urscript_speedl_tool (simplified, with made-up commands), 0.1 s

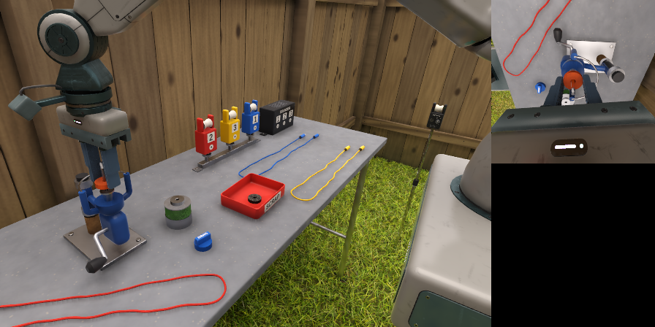R -236 263 460, 0 100 1, -87 0 50, 33. Camera 1181, 1 45 89, 100 -2 0

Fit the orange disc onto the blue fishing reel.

speedl(in_tool([-0.001, -0.001, 0.025, 0.00, 0.00, 0.00]), a=5)
rq_move(253)
